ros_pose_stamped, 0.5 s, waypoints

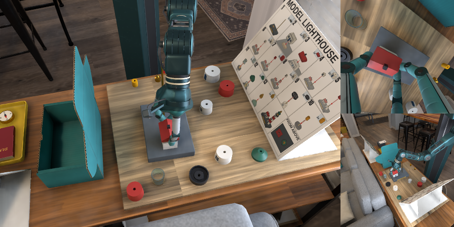R 187 -558 104, -20 4 -98, -46 88 13, 44, tips 0 -69 152, 10 6 154, -9 5 154. Base. Camera 343 -1026 792, -18 57 -80, 96 29 -1
pose: {position: {x: 0.1872, y: -0.5580, z: 0.1036}, orientation: {x: 0.240, y: -0.965, z: -0.042, w: 0.092}}
gripper: {position: 0.0439}
thumb: {thumb_x: 0.0000, thumb_y: -0.0688, thumb_z: 0.1523}
index: {index_x: 0.0103, index_y: 0.0059, index_z: 0.1538}
middle: {middle_x: -0.0087, middle_y: 0.0050, middle_z: 0.1537}
base: {forward: 0.0000, left: 0.0000, turn_left: 0.000}

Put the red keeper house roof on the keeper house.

pose: {position: {x: 0.1870, y: -0.5580, z: 0.1006}, orientation: {x: 0.241, y: -0.965, z: -0.041, w: 0.092}}
gripper: {position: 0.0293}
thumb: {thumb_x: 0.0000, thumb_y: -0.0576, thumb_z: 0.1533}
index: {index_x: 0.0057, index_y: 0.0032, index_z: 0.1515}
middle: {middle_x: -0.0031, middle_y: 0.0023, middle_z: 0.1507}
base: {forward: -0.0001, left: 0.0000, turn_left: 0.000}
